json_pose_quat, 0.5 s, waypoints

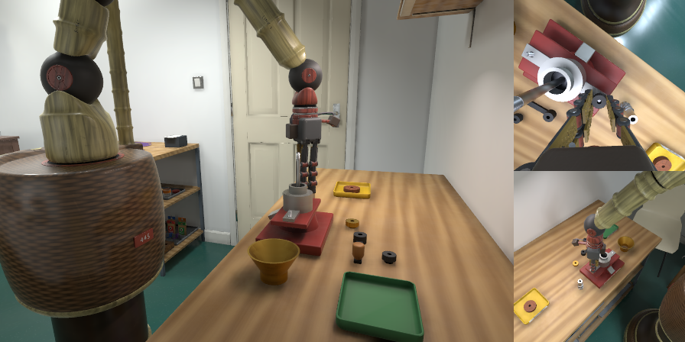R 519 269 110, 0 0 -100, -66 75 0, 24. Base. Camera 755 -520 346, -42 88 -23, 91 42 -3
{"arm": {"position": [0.519, 0.269, 0.110], "rotation": [0.001, 0.353, -0.936, 0.001], "gripper": 0.024}, "base": [0.000, 0.000, 0.000]}

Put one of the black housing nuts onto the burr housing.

{"arm": {"position": [0.520, 0.269, 0.109], "rotation": [0.002, 0.357, -0.934, 0.002], "gripper": 0.034}}
